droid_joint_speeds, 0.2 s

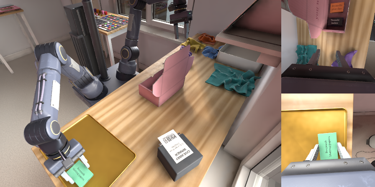R joints 13 29 -24 67 6 64 -43, 531 -494 21, 26 3 -97, 11 -99 0, 57. L joints 8 -2 13 77 -10 86 -91, 424 278 249, 34 -17 -92, -94 0 -34, 50. Torso joints 250. Base. Camera 854 -476 606, -52 51 -68, 72 70 -3

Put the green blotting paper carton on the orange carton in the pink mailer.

[-0.05, -0.06, -0.01, -0.15, -0.04, 0.21, 0.06, 0.50, 0.00, 0.00, 0.00, 0.00, 0.00, 0.00, 0.00, 0.54, 0.000, 0.000, 0.000, 0.00]
